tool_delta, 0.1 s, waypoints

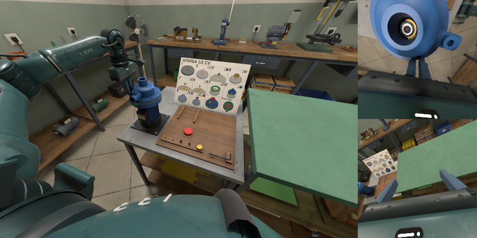R 535 11 -84, 26 50 82, 92 14 -38, 110. L -234 285 506, 1 100 0, -31 0 -95, 9. Base. Head 20 42. Camera 494, 0 67 74, 100 0 0

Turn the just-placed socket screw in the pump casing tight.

R500500500 L500497500500500535503 B500500500 E495499
